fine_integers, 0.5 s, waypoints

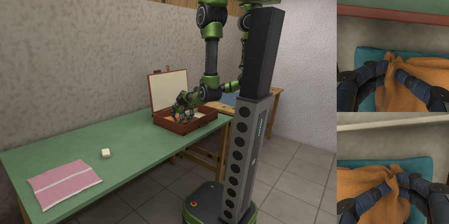R 390 -43 54, 1 8 -100, -100 -1 -1, 4, tips 0 -10 142, 12 11 145, -12 10 144. L 390 72 53, 1 -8 -100, 100 1 1, 5, tips 0 10 142, 12 -12 145, -12 -12 145. Base. Camera -514 1168 665, 63 -69 -35, -73 -68 2
39000,-4306,5357,-21841,21666,843,352,0,-971,14191,1151,1148,14470,-1152,1033,14422,39001,7199,5281,21705,21830,-839,510,0,1006,14211,1152,-1243,14539,-1151,-1184,14486,0,0,0

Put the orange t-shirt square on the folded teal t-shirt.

38450,-4447,5325,-21867,21703,853,2813,0,-2413,14676,1152,2203,14694,-1151,2262,14736,38519,7282,5257,21733,21855,-869,2733,0,2410,14574,1151,-2126,14627,-1151,-2218,14613,3,21,1
